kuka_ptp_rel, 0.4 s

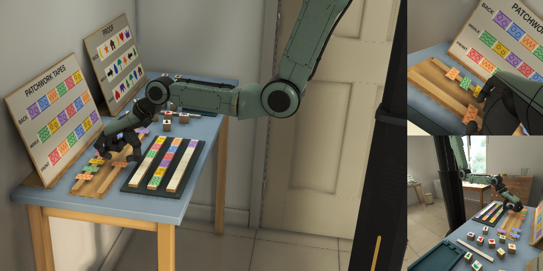R joints -6 9 81 6 -52 -10, 636 99 822, 1 0 -100, 97 25 1, 26, tips 22 24 128, 22 88 130, 8 52 90, -13 48 80. Torso joints 772. Base. Camera -183 1212 1565, 40 -81 -43, -89 -45 3

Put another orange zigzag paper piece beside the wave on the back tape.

PTP_REL {A1 -0.10, A2 0.20, A3 -2.60, A4 0.14, A5 2.39, A6 -0.23}
GRIP(26.5)
